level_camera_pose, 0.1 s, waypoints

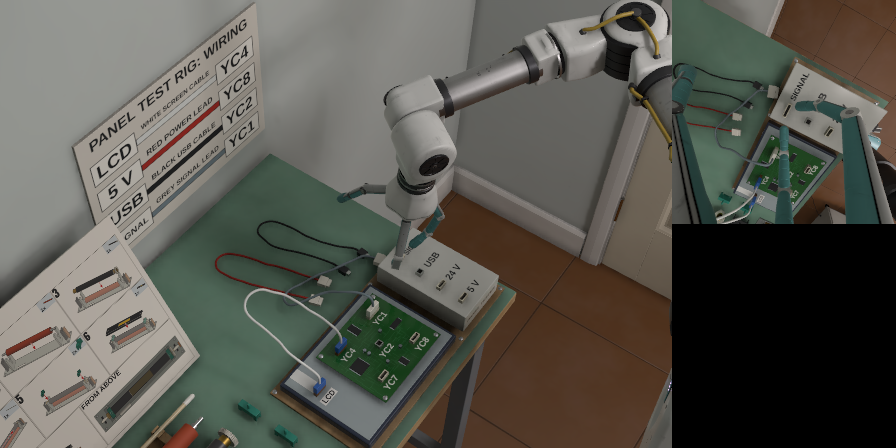R 111 1347 1044, -7 99 13, 76 14 -64, 109, tips 0 -130 183, 23 13 199, -23 13 199. Base. Camera 1437, 0 78 63, 100 0 0
R528837511493599513576514436109t500500500i500500500m500500500 B500500500

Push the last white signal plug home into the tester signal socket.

R523837515495600506581508441110t500498499i499500500m500499500 B500499500
